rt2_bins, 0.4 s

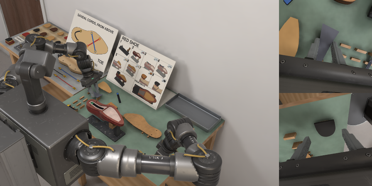R 409 -311 873, 0 31 -95, -100 0 0, 82. L 573 290 834, 2 -29 -96, -100 -5 0, 31. Camera -370 -816 2063, 59 48 -65, 64 -77 1

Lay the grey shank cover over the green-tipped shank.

0 128 128 128 128 128 128 65 116 112 166 127 128 128 255
